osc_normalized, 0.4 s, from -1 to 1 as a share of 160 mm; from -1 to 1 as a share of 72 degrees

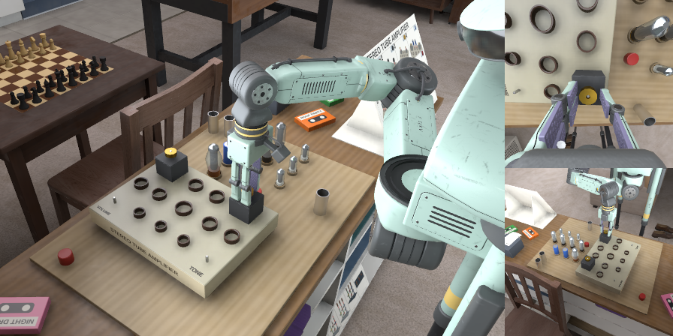R 558 -37 138, 0 0 -100, -5 -100 0, 36. Base. Camera 170 595 785, 40 -67 -62, -84 -54 4

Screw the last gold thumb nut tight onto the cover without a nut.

[0.001, -0.004, 0.003, -0.003, -0.001, 0.642, 0.40, 0.000, 0.000, 0.000]
